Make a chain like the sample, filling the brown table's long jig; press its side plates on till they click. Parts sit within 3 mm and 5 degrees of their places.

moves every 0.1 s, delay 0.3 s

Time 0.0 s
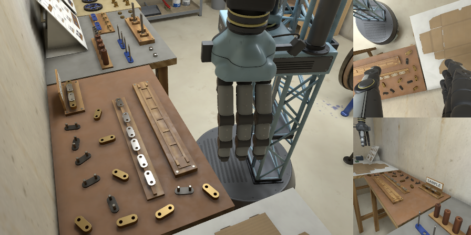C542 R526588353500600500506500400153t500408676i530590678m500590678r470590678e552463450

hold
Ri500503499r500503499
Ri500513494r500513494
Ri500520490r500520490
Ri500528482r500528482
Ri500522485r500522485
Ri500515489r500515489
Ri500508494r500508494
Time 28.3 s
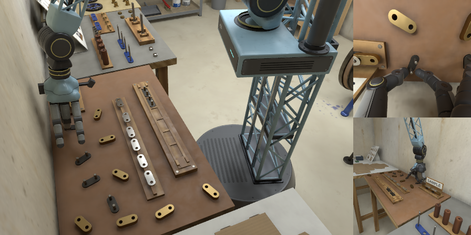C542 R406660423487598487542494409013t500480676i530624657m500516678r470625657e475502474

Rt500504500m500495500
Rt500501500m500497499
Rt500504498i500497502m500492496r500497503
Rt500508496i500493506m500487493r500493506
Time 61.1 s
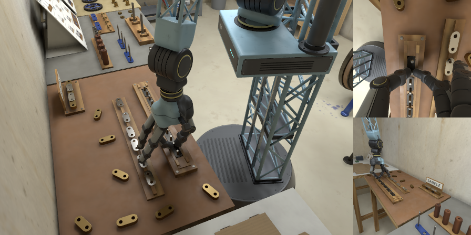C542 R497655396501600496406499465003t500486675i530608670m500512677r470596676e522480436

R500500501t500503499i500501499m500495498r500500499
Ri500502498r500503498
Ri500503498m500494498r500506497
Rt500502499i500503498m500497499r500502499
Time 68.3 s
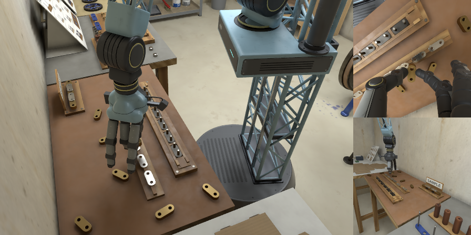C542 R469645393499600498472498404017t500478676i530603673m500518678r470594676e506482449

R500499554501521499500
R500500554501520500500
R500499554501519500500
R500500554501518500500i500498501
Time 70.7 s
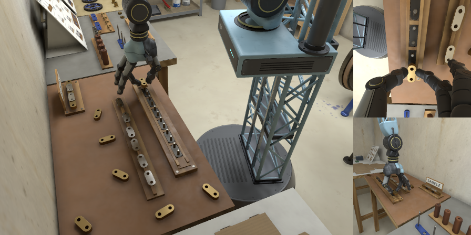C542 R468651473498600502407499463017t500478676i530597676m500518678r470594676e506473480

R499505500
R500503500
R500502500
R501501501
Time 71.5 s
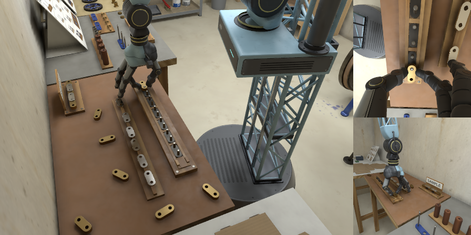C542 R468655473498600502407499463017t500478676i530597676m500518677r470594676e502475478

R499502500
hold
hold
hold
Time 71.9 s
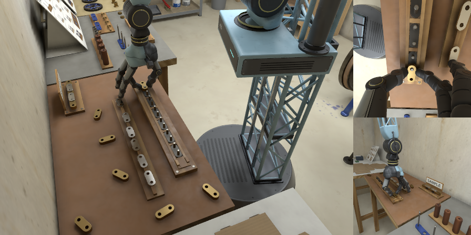C542 R468656473498600502407499463017t500478676i530597676m500518677r470594676e502476478

Rt500504499m500495499
R500500500t500499500m500499500
Rm500501500
Rt500499500
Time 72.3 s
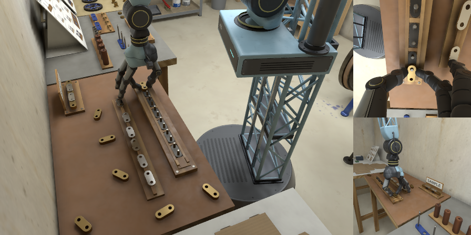C542 R468656473498600502407499463017t500478676i530597676m500518677r470594676e502476478

Rt500499500m500501500
Rt500499500
Rt500495500i500502499m500505500r500502499
Rt500491500i500514492m500509500r500515492
Rt500492500i500517490m500509500r500517491
Ri500516490r500517490
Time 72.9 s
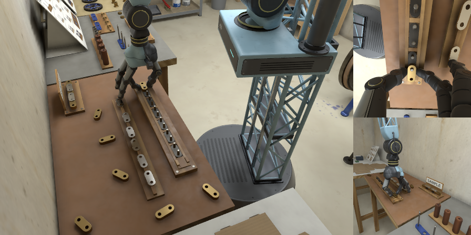C542 R468656473498600502407499463023t500475676i530597676m500521678r470594676e502476478

Ri500514490m500503500r500515490
Ri500512491r500513490
R500495500r500510492
R500486500i500505496r500506495
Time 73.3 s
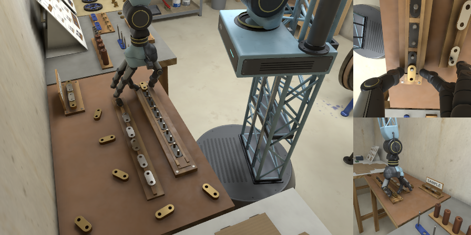C542 R468656473498600502407499463038t500468676i530614666m500529678r470612667e502476478

R493480494
R481480484500499500500
R470486475500497499500
R465493470499496499500
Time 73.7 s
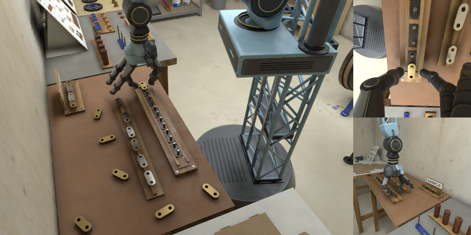C542 R467652473498600502407499463039t500467676i530623659m500530678r470624658e504474479

R463497469499496500500
R462499468499496500500
R462500467499495501500
R462501468499496501500
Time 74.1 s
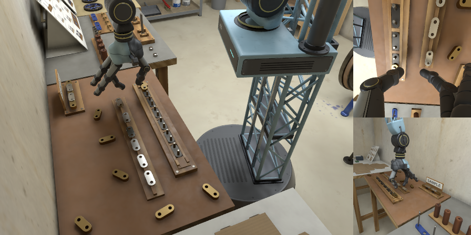C542 R455647462499600501409500459040t500467676i530624657m500530678r470624657e505474477

R464502470499496501500
R467504472498497500500
R473507478499498500500
R482511486499498501500
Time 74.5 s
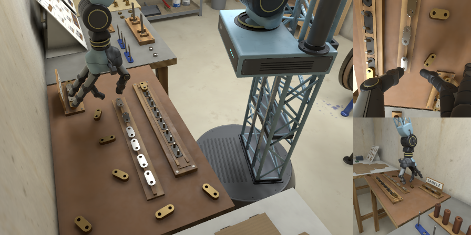C542 R437647446499600501412499453040t500467676i530624657m500530678r470624657e496481471

R491510492
R496504497
hold
hold
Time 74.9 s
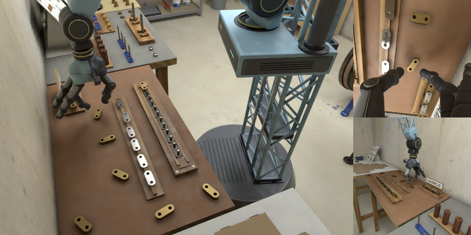C542 R429651439499600499413499450040t500467676i530625657m500530678r470624657e490487468

hold
R501508501
R501516501
R501520501
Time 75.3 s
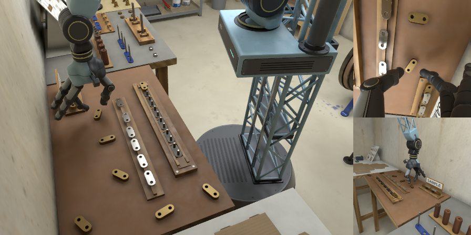C542 R428651439498600499413498450040t500467676i530625657m500530678r470624657e490487468

R500517501
R501514501
R500510500
hold
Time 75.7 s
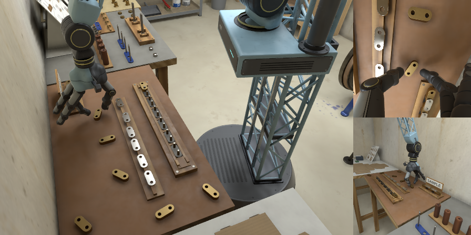C542 R429658439498600499413498450040t500467676i530625657m500530678r470624657e487491467

hold
R500500500
hold
Rt500502500m500498500
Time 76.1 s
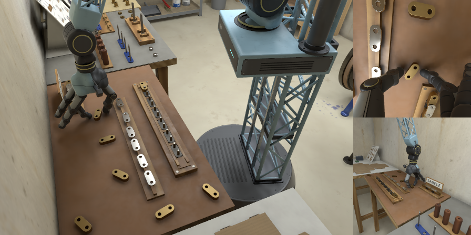C542 R429661439498600499413498450039t500468676i530625657m500530678r470624657e485493466

Rt500505500m500495500
hold
Rt500505500m500495500
Rt500505500m500495500
Rt500505500m500495500
Rt500505500m500495500
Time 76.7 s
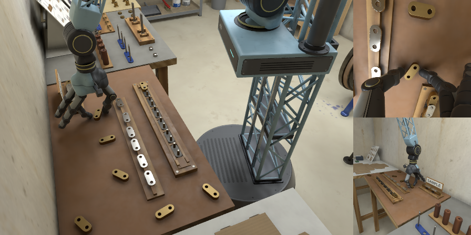C542 R429661439498600499413498450033t500471676i530625657m500527678r470624657e485493466

Rt500501500m500497499
Rt500503499i500496503m500494498r500495504
Ri500493506r500493506
Rt500505498i500493506m500494498r500493506
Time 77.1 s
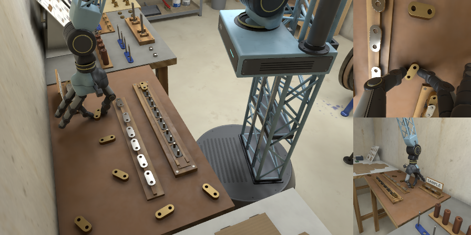C542 R429661439498600499413498450024t500475676i530625657m500523679r470624657e485493466

R500500501i500492506r500492506
R500500502t500504499i500492506r500492506
Rr500493505
Ri500493504r500493504
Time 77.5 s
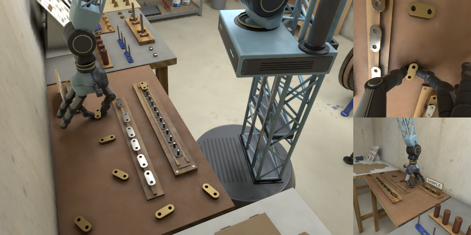C542 R429661439498600499413498450020t500476675i530618662m500520678r470618663e485493466

hold
Ri500496502r500496502
Rt500502499i500498501m500497499
Rt500501500i500501500m500499500r500501500
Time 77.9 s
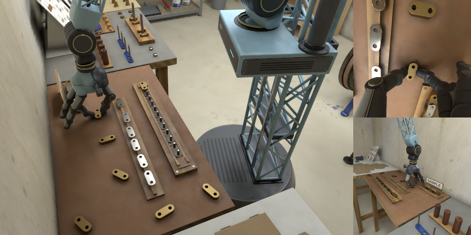C542 R429661440498600499413498450019t500477675i530611668m500520677r470610668e485493466

Rt500499500i500502499m500501500r500502499
hold
R500500501t500499500m500501500
R500501501t500498500m500501500
R500502500t500497500m500503500
R500502500t500497500
Rt500497500
Rt500496501
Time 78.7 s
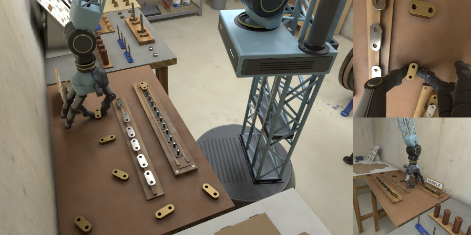C542 R429661440498600499413498450023t500476675i530609669m500522678r470609669e485493466

Rt500496501
R500499500500502500500
R500490499500507500500t500496501
R500479497500512500500i500501499r500501499
R501475495500514500500t500500501i500508495m500501500r500508494
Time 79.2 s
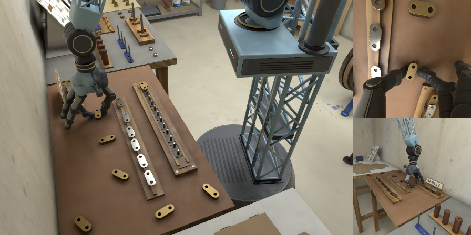C542 R428661440498600499413498451027t500474675i530609669m500524678r470609669e485493466

R501478494500513500500t500501500i500512492r500512492
R501488496500508500500t500501500i500512491r500511492
Ri500507494m500501500r500509493
Ri500505496
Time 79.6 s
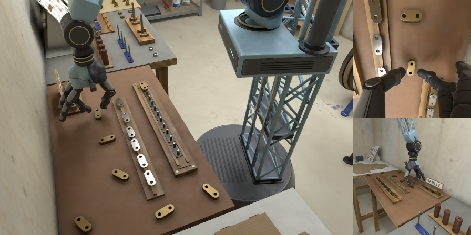C542 R429652438498600499405498468029t500472676i530616664m500524678r470615665e491488464

Rr500503497
R500501500r500505496
R500508501
R500516502r500503497
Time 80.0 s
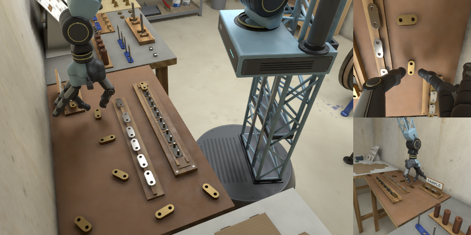C542 R429651437498600499405498470030t500472676i530623658m500525678r470620661e492487464

R500520502r500504496
R500519501r500504496
R501515501r500503497
R500510500
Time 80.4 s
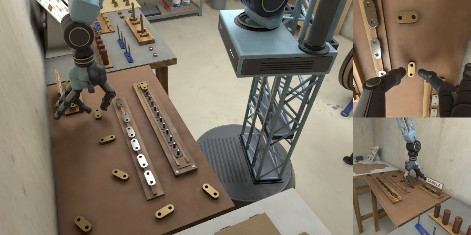C542 R429656438498600500405498470030t500472676i530624657m500525678r470621660e490489463

Rr500503497
R500502500r500503497
Rr500503497
hold
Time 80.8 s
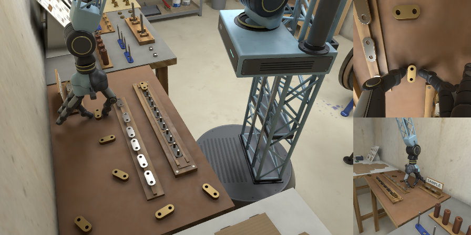C542 R429661438498600500405498470030t500473676i530624657m500525678r470619662e486493462

Rt500501500m500499500r500506494
Rt500504500m500496500
hold
Rm500496500
Rt500504500m500496500
Rt500504500m500496500
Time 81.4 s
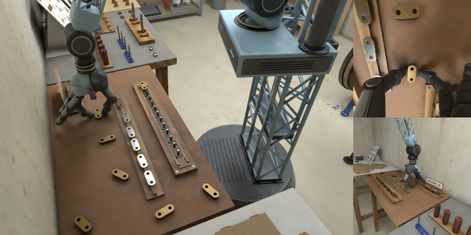C542 R429661438498600500405498470028t500473675i530624657m500524678r470618663e486493462

Rt500504500m500496500
Rt500505500m500495500
Rt500502500m500501500
Rt500503499i500499501m500496498r500505495
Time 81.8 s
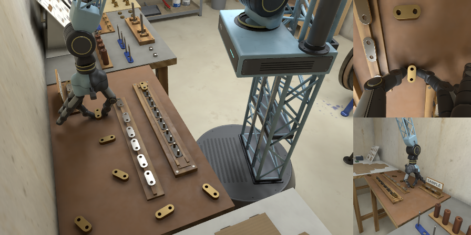C542 R429661438499600500405499470021t500475676i530624657m500520678r470619662e486493462

Rt500505498i500496503m500491497r500502498
Rt500507497i500493506m500488495r500498502
R499501500i500493506m500489496r500495504
R499495500t500508498i500492506r500494504
R501487501i500492506r500494504
R510478504500499501500i500492506r500495504
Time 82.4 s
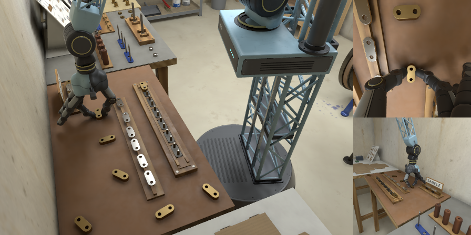C542 R429661438499600500405499470018t500476676i530621660m500517678r470617664e486493462

R520473508i500492505r500493505
R531476513500498500500i500492505r500493504
R539483517i500496503r500497502
R543490520500498499500i500495503r500501499
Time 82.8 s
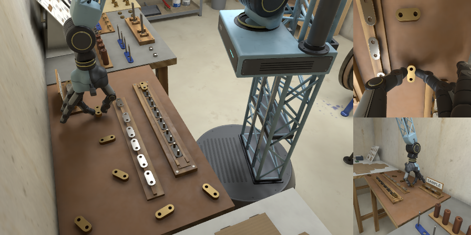C542 R431656439498600500405498470017t500477676i530612667m500517677r470610668e490490463

R545493520500497499500t500508497i500496502r500499500
R546497520500497499500i500501499r500499501
R545499519500497499500r500497502
R542500518
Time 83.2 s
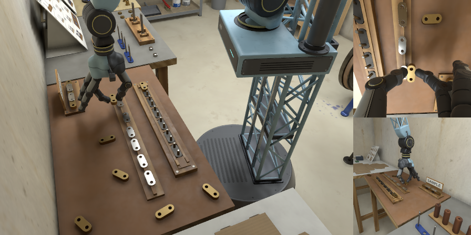C542 R446649446497600499405497467017t500477676i530606671m500517677r470605672e500479468

R537501516501499499500r500501499
R529503513501499500500
R519504508500499500500r500501499
R510503504r500498501
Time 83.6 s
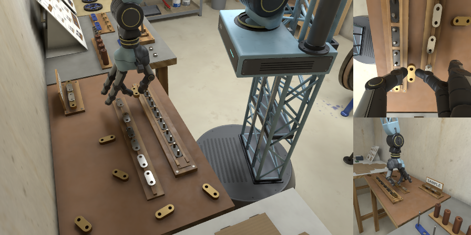C542 R464648454498600499407497464017t500477676i530602674m500517677r470603673e508473473

R503501502
R500500500501500499500r500496502
hold
hold
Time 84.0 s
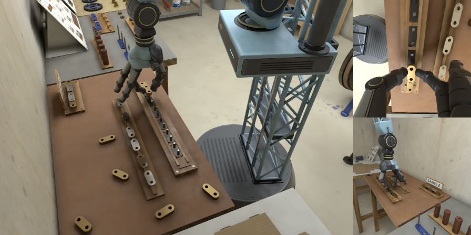C542 R474649458497600499407497463017t500477676i530602674m500517677r470604672e511471473

R499502499501501500500r500497501
R499504499503503500500
R499505499
R500504499m500490497r500497501
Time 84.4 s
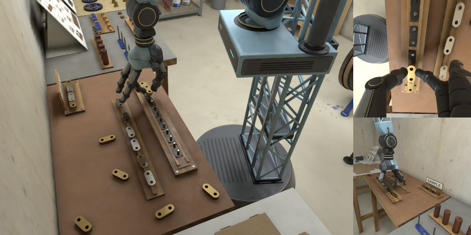C542 R474650458498600500407498463017t500477676i530602674m500517677r470600674e511471473

R500505501
R500506500
R500507500
R500507500
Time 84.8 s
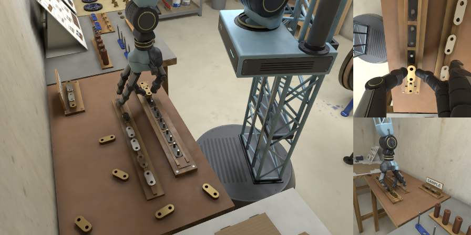C542 R473651458498600502406499465017t500477676i530602674m500517678r470597675e510473468

R500507500
R500506500
R500503500
hold
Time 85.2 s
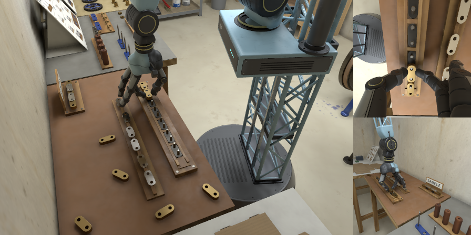C542 R473654458498600502406499465017t500477675i530602674m500518678r470595676e507475467

hold
R500500500t500504499i500503498m500495498
Rt500499500i500501500m500499500
Rm500501500
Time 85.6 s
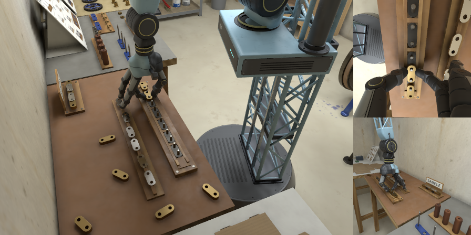C542 R473656458498600502406499465017t500477676i530602674m500518678r470595676e506476466

Rt500499500
Rt500499500m500501500
Rt500499500m500502500r500502499
Rt500495500i500503498m500506500r500505497
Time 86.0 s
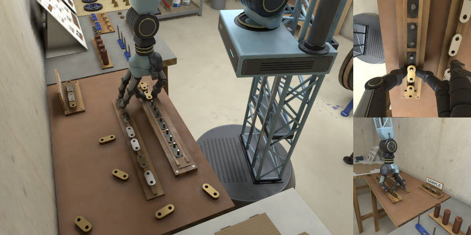C542 R473656458498600502406499465019t500476676i530602674m500518678r470595676e506476466

hold
Rt500497500i500508495r500509495
Ri500513491r500513493
R500494500t500501500i500512491m500501500r500514491
R500484499500502500500i500512491r500514491
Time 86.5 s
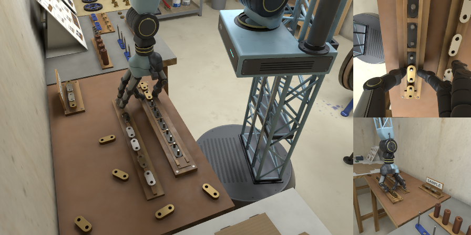C542 R473656458498600502406499465028t500472676i530605672m500523678r470599674e506476466

R494479490500509500500i500509492r500512492
R484481475500519500500i500509492r500508494
R475487462500529500500i500505496r500506495
R472493457499537500500i500505496
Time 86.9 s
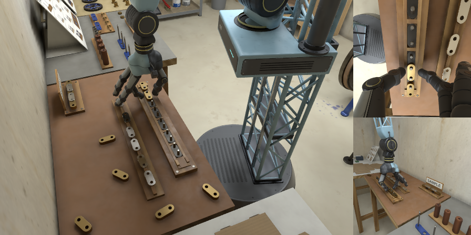C542 R473653457498600502406499466030t500472676i530616665m500525678r470613665e508474467

R472498456499542500500i500505496
R472500456499544501500
R472501456500544501500r500501499
R472500456499544501500
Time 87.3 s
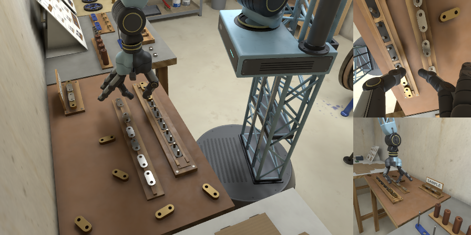C542 R464647443499600502400499505030t500472676i530622660m500525678r470623658e513474459

R472502457499541502500
R473504459500536502500
R479508466500527501500
R485511477500517501500
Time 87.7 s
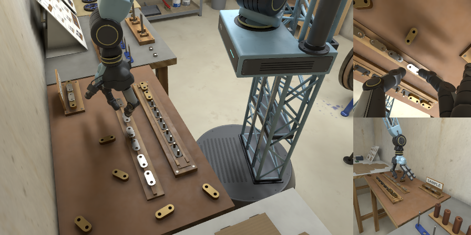C542 R451647422500600501429499571030t500472676i530625657m500525678r470624657e514483437

R492510489499509501500
R497505496
hold
hold
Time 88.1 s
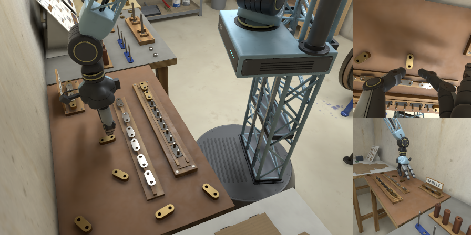C542 R444650410500600502457498590030t500472676i530625657m500525678r470624657e514490427

hold
R500508500
R500516498
R499521498
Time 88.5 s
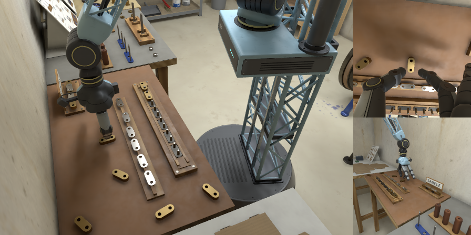C542 R443651409499600501460498591030t500472676i530625657m500525678r470624657e513491426

R500519499
R500514500
R500510500
hold
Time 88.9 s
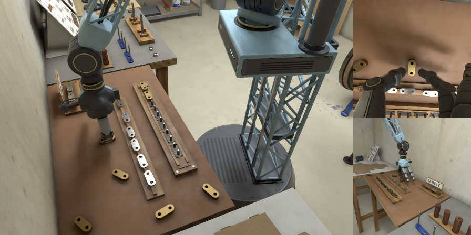C542 R443657408499600501459498591030t500472676i530625657m500525678r470624657e510495425

hold
R500502500501500500500t500501500m500498500
Rt500504500m500495500
Rm500495500
